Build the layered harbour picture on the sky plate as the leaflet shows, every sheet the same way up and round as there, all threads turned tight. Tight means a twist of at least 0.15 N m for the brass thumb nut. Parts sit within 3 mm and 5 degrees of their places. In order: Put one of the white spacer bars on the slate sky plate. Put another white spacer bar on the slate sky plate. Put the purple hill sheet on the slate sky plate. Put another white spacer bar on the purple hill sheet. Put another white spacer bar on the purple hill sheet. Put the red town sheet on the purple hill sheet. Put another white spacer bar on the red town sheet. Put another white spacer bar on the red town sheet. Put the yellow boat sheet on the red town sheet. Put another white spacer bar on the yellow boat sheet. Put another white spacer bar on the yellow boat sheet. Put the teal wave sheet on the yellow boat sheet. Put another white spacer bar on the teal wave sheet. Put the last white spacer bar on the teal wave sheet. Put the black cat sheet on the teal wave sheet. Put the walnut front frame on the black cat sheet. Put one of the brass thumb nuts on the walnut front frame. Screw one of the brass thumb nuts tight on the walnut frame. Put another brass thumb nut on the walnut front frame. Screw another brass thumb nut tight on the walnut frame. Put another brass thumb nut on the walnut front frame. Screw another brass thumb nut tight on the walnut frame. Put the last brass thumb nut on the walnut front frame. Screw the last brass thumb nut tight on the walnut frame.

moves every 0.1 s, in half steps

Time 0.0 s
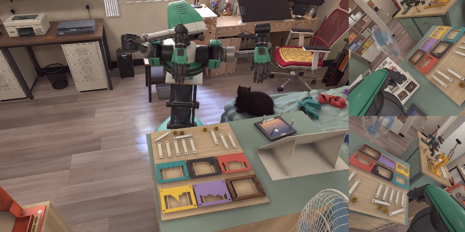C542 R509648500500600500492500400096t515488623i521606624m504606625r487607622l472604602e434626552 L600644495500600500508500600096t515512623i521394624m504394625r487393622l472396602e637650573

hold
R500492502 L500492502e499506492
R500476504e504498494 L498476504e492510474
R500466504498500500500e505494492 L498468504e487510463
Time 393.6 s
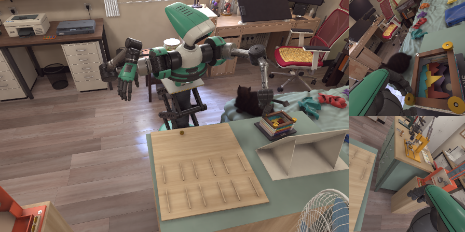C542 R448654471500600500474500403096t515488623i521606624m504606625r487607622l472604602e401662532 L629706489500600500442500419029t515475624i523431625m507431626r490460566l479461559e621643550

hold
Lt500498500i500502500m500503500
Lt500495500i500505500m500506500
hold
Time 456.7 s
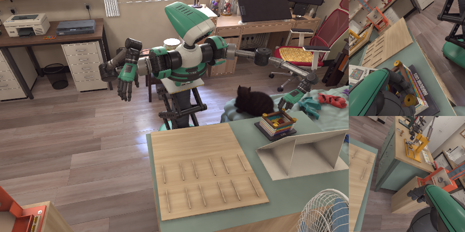C542 R448654471500600500474500403096t515488623i521606624m504606625r487607622l472604602e401661532 L661707502501600501591499542020t514471625i524436626m507436626r490457556l478458551e640657577

L500496502498394502500t500502500i500498500m500498500e531494630
L498496502498388502500t501505499i500495499m500495499r500501502l500501501
L498498502498390500500t501504500i499495500m500495499r500501504l500502504
L498500500496396500500i499496500m500496499r501503505l501503504
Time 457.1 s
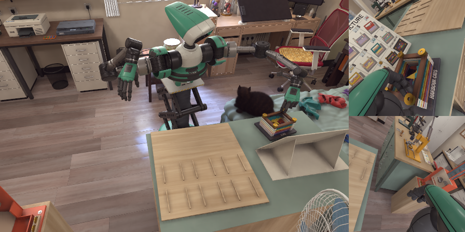C542 R448654471500600500474500403096t515488623i521606624m504606625r487607622l472604602e401661532 L662706502501600502536498593029t514475624i524432625m507431626r490458558l478459552e644656600

L496498498496404500500i499499500m500500499r500501506l501501505
L496498498496408500500m500501500
L498498498498408500500i500501500r500499503l500500503
L498498498498408500500m500501500r500500502e500488498
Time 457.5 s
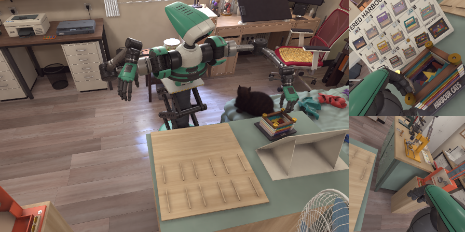C542 R448654471500600500474500403096t515488623i521606624m504606625r487607622l472604602e401661532 L661706502499600500470499595030t514476625i523431625m507430625r490459563l478461557e644656609

L498500498500400498500r500500502l500500502
L498498496500392498500r500500502
L498500496500388498500l501500501e499482426
L500498496500386498500
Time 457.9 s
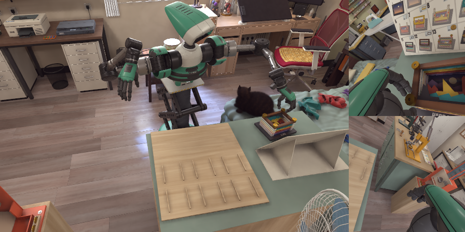C542 R448654471500600500474500403096t515488623i521606624m504606625r487607622l472604602e401661533 L661706502499600500413500550030t514476625i524431625m507431625r490459566l478461559e644653600

L500498498502386500500
L498498498502386500500e478488395
L498498498502386500500
L498498498502386500500e462496392
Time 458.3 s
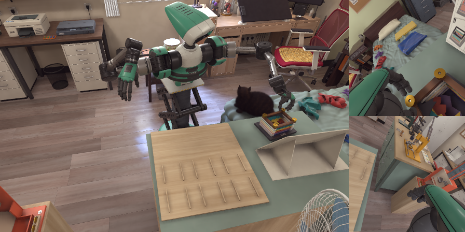C542 R448654471500600500474500403096t515488623i521606624m504606625r487607622l472604602e401661532 L661706501500600499402500480030t514476625i524431625m507431625r490459566l479461559e640651579

L496502498502386502500e455492399
L496504500502386502500e445480402
L498502500502392500500e441490410
L500498498500404500500e442498420
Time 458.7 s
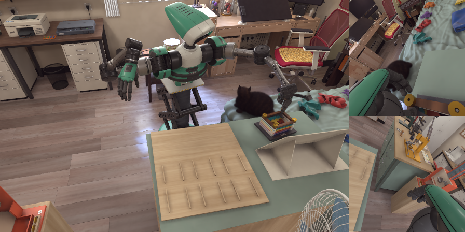C542 R448654471500600500474500403096t515488623i521606624m504606625r487607622l472604602e401661532 L661707501500600500456500410030t514476625i524431625m507431625r490459566l479461559e630648560

L500502500500438500500
hold
L502498502500496500500
hold
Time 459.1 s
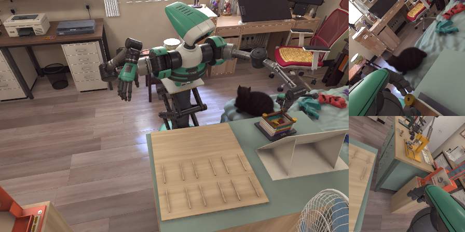C542 R448654471500600500474500403096t515488623i521606624m504606625r487607622l472604602e401661532 L661707501500600500482500402030t514476625i524431625m507431625r490459566l479461559e625650553

hold
Lt501497500i500502500m500502500
Lt501494500i500505500m500505500
L498500500i500505500
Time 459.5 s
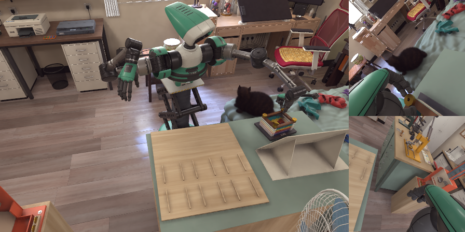C542 R448654471500600500474500403096t515488623i521606624m504606625r487607622l472604602e401661532 L661707501500600500482500402025t515473625i524433626m507433625r490459566l479461559e625650553

L498500500500506500500t500495500i500505500m500505500
L500500500500534500500t499500500i500505500m500505500e516480523
L502498502500568500500t500499500i500501500m499500500
L500498502500598500500t500494498i499503499m500502499r500500499l500500499
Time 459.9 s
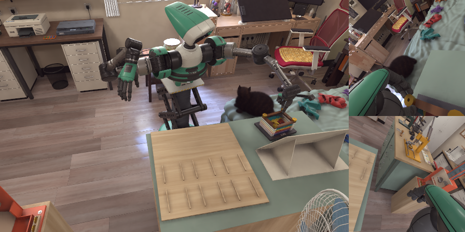C542 R448654471500600500474500403096t515488623i521606624m504606625r487607622l472604602e401661532 L661707501500600500459500409020t515472625i524437626m506437626r490459566l479461559e628646558

L500500502500612500500t501488496i499504498m500503498r500500497l500500497e544458583
L500500502500618500500t501486496i499506498m500505498
L498502502502618500500r500500497
L500500504500616500500i499506498m500505498r500500497l501499498e542512607
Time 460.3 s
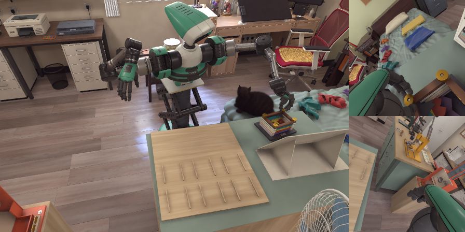C542 R447654471500600500474500403096t515488623i521606624m504606625r487607622l472604602e401661532 L661707501500600501402500479017t516469624i524437625m506437625r490459562l479461557e637640577

L500500504500612500500l501499498
L502500504500606500500t499488496r500500497l501499498
L502500502500602500500l500500498
L502500502500600500500i499507498r500499497l500500498
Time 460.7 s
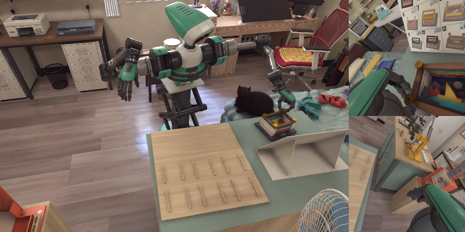C542 R448654471500600500474500403096t515488623i521606624m504606625r487607622l472604602e401661532 L661707501500600501415500553017t517469624i524437625m506437625r490459559l479460554e643646597

L502502504500598502500e503526570
L502502504500596502500t498489497r500499498l500499498
L502500502498592502500
L502500502498588502500r499499498
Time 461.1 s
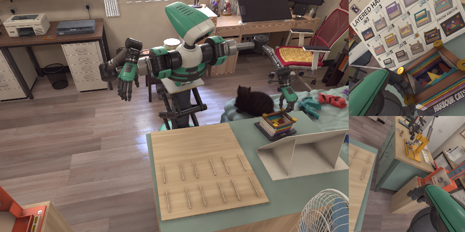C542 R448654471500600500474500403096t515488623i521606624m504606625r487607622l472604602e401661532 L661707501500600501460500592017t516468624i524437625m506437625r490458557l479459552e643650608

L502500502500586502500
L502500502500588502500
L502500500500594502500e503520456
Re498500500 L502500500500598502500
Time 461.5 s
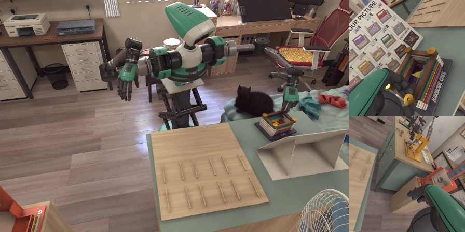C542 R448654471500600500474500403096t515488623i521606624m504606625r487607622l472604602e401661532 L661707502501600500532499595016t515468624i524437625m506437625r490458556l478459551e644653603

L502500500500606502500e496522412
L502500500500614502500
L500502500502610504500
L500500498502602502500
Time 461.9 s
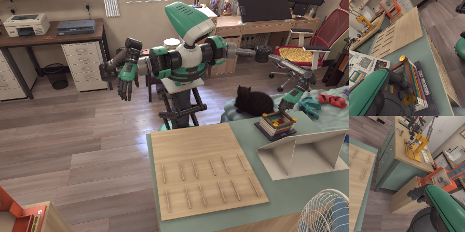C542 R448654471500600500474500403096t515488623i521606624m504606625r487607622l472604602e401661532 L662707502501600500589499546016t515468624i524436625m506436625r490458556l478459551e641656582

L498500500502576502500
L498500500502540502500
hold
hold
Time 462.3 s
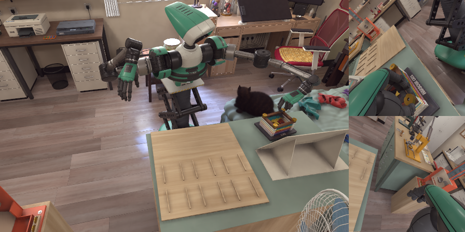C542 R448654471500600500474500403096t515488623i521606624m504606625r487607622l472604602e401661532 L662707502500600500598500521016t515468624i524437625m506437625r490458556l478459551e635657567

hold
Lt499492498i499507498r500499500l500499499
Lt499494499i499506499m500504499
L498498502
Lt500493498
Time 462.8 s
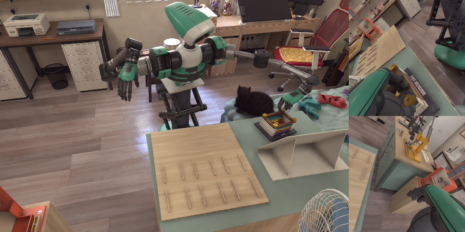C542 R448654471500600500474500403096t515488623i521606624m504606625r487607622l472604602e401661532 L661707502500600500598500521017t514470625i524438626m506437625r490457556l478458551e635657567

Lt500491498i499504499
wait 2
Lt500496499i500502499m500502499
L500500502500496500500t500501500i500501500m500501500
L500496502500468500500i500499500m500499500e524492552
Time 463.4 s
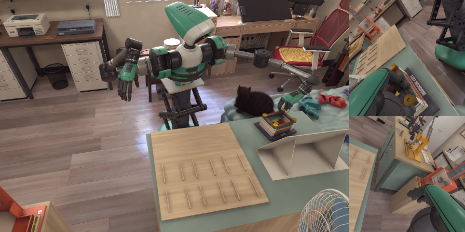C542 R448654471500600500474500403096t515488623i521606624m504606625r487607622l472604602e401661532 L661707502500600500597500524019t514471625i524437626m506437625r490457556l478458550e636657567

L500494502500436500500t500502500i500498500m500498500
L500494504498408500500t500502500i500498500m500497500
L498496502498394500500t500503500i500497500m500497500e532492634
L498496502498388502500t501504500i500495500m500496500r500502503l500502503
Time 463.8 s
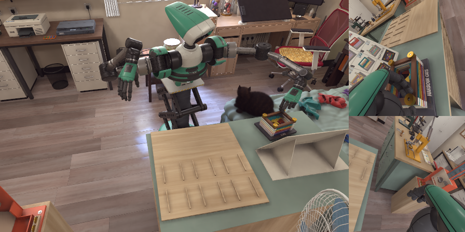C542 R448654471500600500474500403096t515488623i521606624m504606625r487607622l472604602e401661532 L662706502501600501562498579025t514473625i524434626m506432626r490457556l478458551e643656590

L496498500498390502500t501503500m500497500r500503504l500501503
L498498500496396500500r500502506l501502506
L498498500496404498500i499500500m500500499r500500504l501501503
L498498500498408500500m500501500r500500503
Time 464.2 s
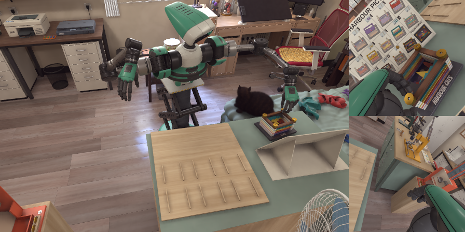C542 R448654471500600500474500403096t515488623i521606624m504606625r487607622l472604602e401661532 L661706502500600501494499600030t515476625i524431626m506430625r490459562l478460556e644655607

L498500498498410500500m500501500r500500502l500500502e499490516
L500500498498408498500r500500502l500500503
L498498498500402498500r500500502l500500502
L498498498500396500500r500500502l500500502
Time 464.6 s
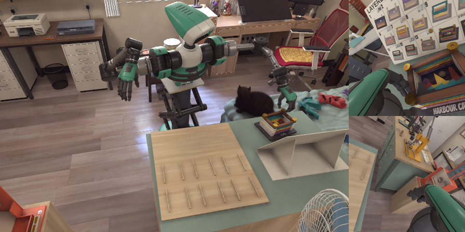C542 R448654471500600500474500403096t515488623i521606624m504606625r487607622l472604602e401661532 L661706502499600500440499580029t515476625i523431626m506431625r490460564l478460558e644653607

L500498498500390498500l501500501e499478428
L500498498502388498500
L500498498502386498500
L500498496502386500500e476478391
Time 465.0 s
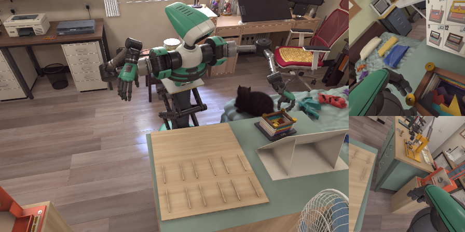C542 R448654471500600500474500403096t515488623i521606624m504606625r487607622l472604602e401662532 L661706502500600499400500503029t515476625i523431626m506431625r490460566l479460559e643650591

L500498498502386500500
L498496498502386500500
L496506500502386500500e458508397
L498504498502386502500e449494401
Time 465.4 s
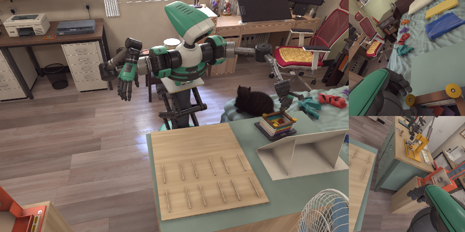C542 R447654471500600500474500403096t515488623i521606624m504606625r487607622l472604602e401661533 L661706501500600499423499437029t515476625i523431626m506431625r490460566l479460559e636649570

L500502498502392502500
L500500498502400500500e440508418
L498504502502434500500
L500496500498472500500
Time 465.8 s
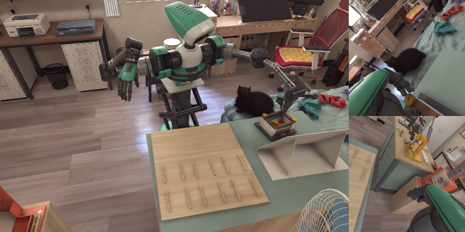C542 R448654471500600500474500403096t515488623i521606624m504606625r487607622l472604602e401661532 L661707501500600500481500402029t515476625i523431626m506431625r490460566l479460559e625650554

hold
L500500502500500500500
L500500500
Lt500498500i500503500m500502500
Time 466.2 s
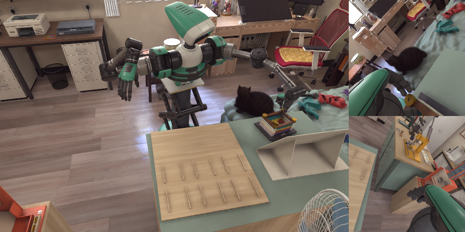C542 R448654471500600500474500403096t515488623i521606624m504606625r487607622l472604602e401661532 L661707501500600500482500402029t515476625i523431626m506431625r490460566l479460559e625650553

Lt500494500i500506500m500505500
L500498500i500506500m500505500
Lt500495500i500507500m500505500
Lt500499500i500502500
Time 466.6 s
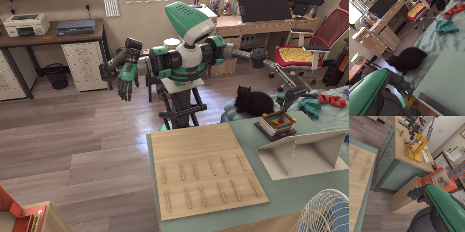C542 R448654471500600500474500403096t515488623i521606624m504606625r487607622l472604602e401661532 L661707501500600500482500402020t515471625i524437626m506436626r490460566l479460559e625650553

Lt500495498i500504498m500502499
Lt501489497i499505498m500503498r500500497l500500498
Lt501486496i499507498m500505498
Li499507498r500500497l501500497
Li499508498m499506498r500500497
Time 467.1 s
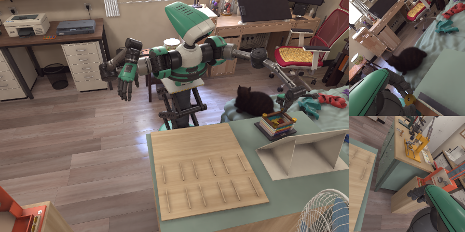C542 R448654471500600500474500403096t515488623i521606624m504606625r487607622l472604602e401661532 L661707501500600500482500402017t515470624i524437626m507437625r490460563l479460557e625650553

L500498500500502500500l501500498
L500498500500528500500r500500497l500500498e511478519
L500498500500562500500
L500500502500592500500r500499497l500500498
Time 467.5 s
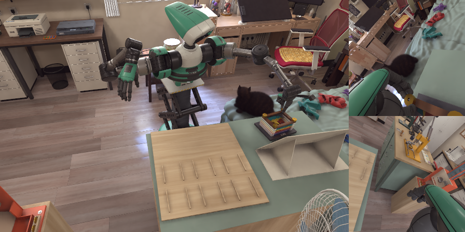C542 R448654471500600500474500403096t515488623i521606624m504606625r487607622l472604602e401661532 L661707501500600500462500408017t515470624i524437626m506437625r490460560l479460554e628646557

L500500502500610500500e544460581
L500500504500618500500r500499498l500499498
L500500504500618500500
L500502504500616500500r500499498l500499498
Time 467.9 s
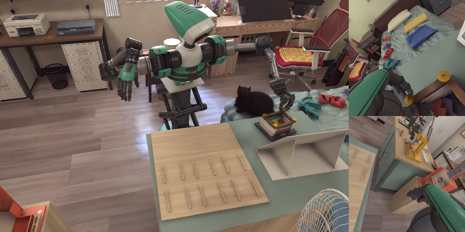C542 R447654471500600500474500403096t515488623i521606624m504606625r487607622l472604602e401661533 L661707501500600500403500475017t515470624i524438626m506438625r490459557l478459552e637640576

L500500502500612500500
L500500502500608500500
L500502502500604500500t500487496m501504498r499499499l500499500
L500502504500600500500
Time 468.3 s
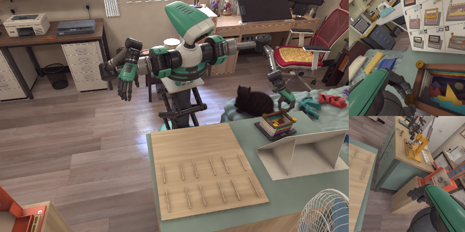C542 R448654471500600500474500403096t515488623i521606624m504606625r487607622l472604602e401661533 L661707501500600500413500550017t515470624i524437626m506438625r490458556l478459551e643645596

L500502504500600500500
L500502502500596502500
L500502502500592502500
L502502502500590502500
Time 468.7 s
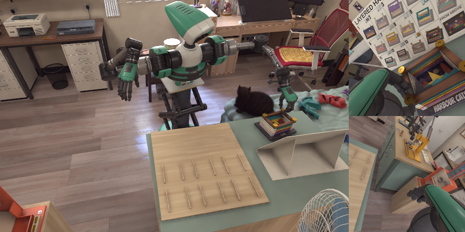C542 R448654471500600500474500403096t515488623i521606624m504606625r487607622l472604602e401661533 L661707502501600501465500594017t515469624i524437626m507436625r490457556l478458551e643650608

L502502502500588502500
L500500502500588502500
L500500500500592502500t501489497i498509497m499506498e503516460
L500500500500596504500e502526442
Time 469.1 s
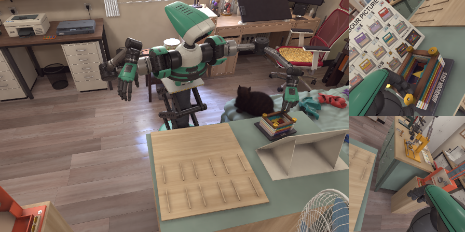C542 R448654471500600500474500403096t515488623i521606624m504606625r487607622l472604602e401661533 L661707502502600500520499598017t515469624i524437626m507436625r490457556l478458551e644653604

L500500500502604504500
L500500500502612502500
L500500500500612502500
L500500500500604500500
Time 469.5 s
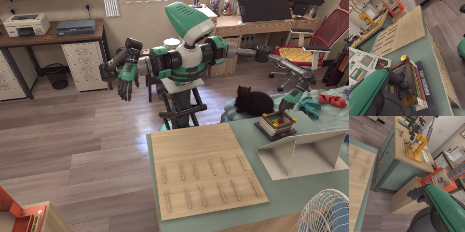C542 R448654471500600500474500403096t515488623i521606624m504606625r487607622l472604602e401661532 L662707502500600500587500549017t515469624i523437626m506437625r490457556l478458551e642657583

L498500500500584500500
L498500500502546500500
L498498500502516500500
hold
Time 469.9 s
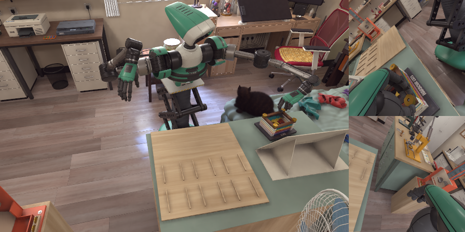C542 R448654471500600500474500403096t515488623i521606624m504606625r487607622l472604602e401661532 L661707501500600500598500521017t515470624i523438625m506438625r490457556l478458551e635658567

hold
Lt501492498i500505499m500503499
L500498502500496500500t500499500i500501500m500501500
L500496502500468500500t500501500i500499500m500499500e524490554
L500492502500436500500t500501500i499498500m500498500
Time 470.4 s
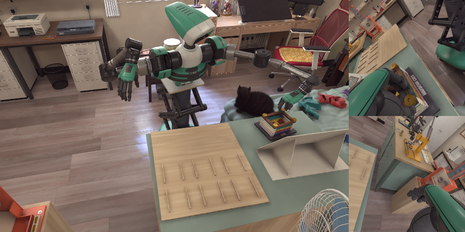C542 R448654471500600500474500403096t515488623i521606624m504606625r487607622l472604602e401661532 L661707501500600500596500529019t515472625i524437626m506437625r490457556l478458551e637657570

L500492504500410500500t500502500i499498500m500498500
L500494502498394500500t500503500i500497500m500498500
L500498502498388500500t500503500i500496500m500496500e519492627
L498500502498388500500i500497499m500497499
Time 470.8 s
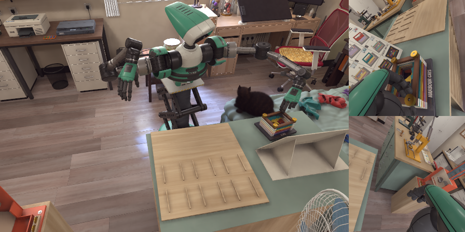C542 R448654471500600500474500403096t515488623i521606624m504606625r487607622l472604602e401661532 L662706502501600502554498584026t515474624i523434626m506433625r490457556l478458551e644655595

L498498500496396500500i500497500r500501501l500501501
L498498500496404500500m500499500r501503503l500500503
L498498498498408500500r500502506l500501504
L498500498498408498500l501503504
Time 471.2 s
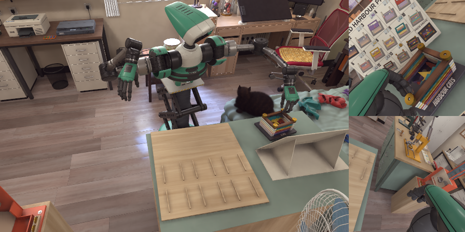C542 R448654471500600500474500403096t515488623i521606624m504606625r487607622l472604602e401661532 L661706502499600501486499599029t514475624i523431626m506431625r490460559l478459554e644655608

L500500498498408498500r500500503l501502504
L500498500500404498500r500500502l501501504e502484474
L500498498500396500500r500500502
L500498498500390498500r500500502
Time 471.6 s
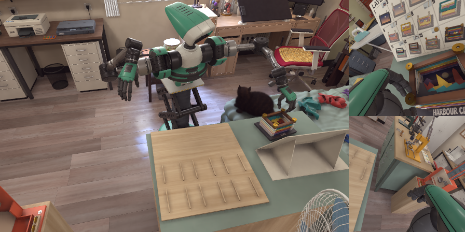C542 R448654471500600500474500403096t515488623i521606624m504606625r487607622l472604602e401662532 L661706502499600500426499568029t514475624i523431626m506431625r490460563l479461559e644652604

L500498498500388498500r500500502e494478414
L500498498502388498500r500500502
L500496498502388500500r500500502e478482391
L498498498502388500500
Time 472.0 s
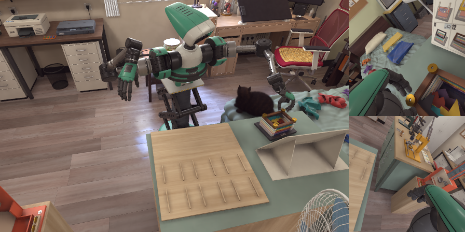C542 R448654471500600500474500403096t515488623i521606624m504606625r487607622l472604602e401662532 L661706501499600499400499494029t514475624i523431626m506431625r490460565l479461559e642649586

L498498498502386500500e464498394
L498504498502386500500
L498504498502388502500e449494401
L498506500502394502500e445496410
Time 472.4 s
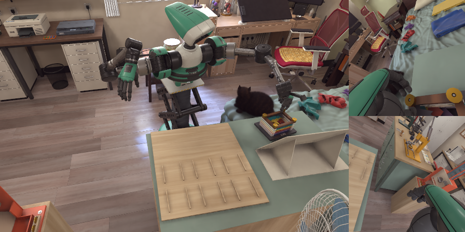C542 R448654471500600500474500403096t515488623i521606624m504606625r487607622l472604602e401661532 L661707501500600500436499423029t514475624i523431626m506431625r490460566l479461559e634649565

L500500500502404500500e444504422
L498504500502438500500
L500498500500476500500
hold
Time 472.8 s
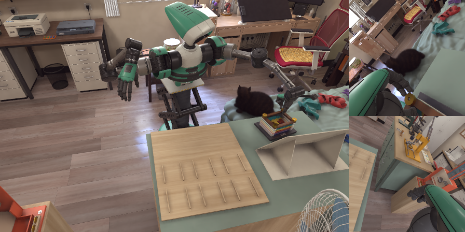C542 R448654471500600500474500403096t515488623i521606624m504606625r487607622l472604602e401661532 L661707501500600500477500403029t514475624i523431626m506431625r490460566l479461559e626650554

hold
L500500500
hold
Lt501495500i501506500m501505500
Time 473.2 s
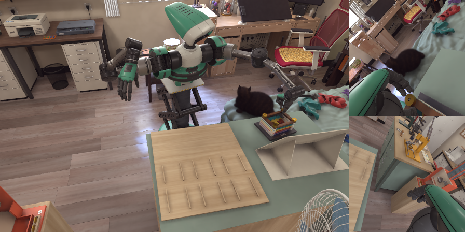C542 R448654471500600500474500403096t515488623i521606624m504606625r487607622l472604602e401661532 L661707501500600500477500403029t514475624i523431626m506431625r490460566l479461559e626650554

Lt501489500i501512500m501510500
Lt501497499i500503499m500501499
Lt500494498i499503498m500502499r500499498l500500499
L500500500500516500500t501489497i498504498m499503498r500500497l501500497
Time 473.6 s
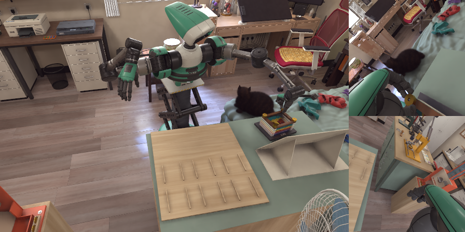C542 R448654471500600500474500403096t515488623i521606624m504606625r487607622l472604602e401661532 L661707501500600500477500403020t515470624i524436625m506435625r490460566l479461559e626650554

L500498500500548500500t500492498i499504499m500503499e523474534
L502498502500582500500t500495499m500501500r500500497
L502498504500604500500t500494498m500502499r500500497l500500498
L500498504500614500500t500493498i500504499m500503499l500500498e545468591
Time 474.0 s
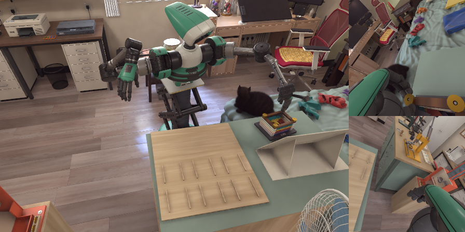C542 R447654471500600500474500403096t515488623i521606624m504606625r487607622l472604602e401661532 L661707501500600500432500427018t515469624i523437625m506436625r490460562l479461556e633644565

L500500504500614500500t500490497r500500497l500499498
L498500502500592500500t500489497i500504499m500504499l501499498
L498500502500548500500t499489497r500499497l500499498
L500500502t499488497i499505499m500505498l500499498
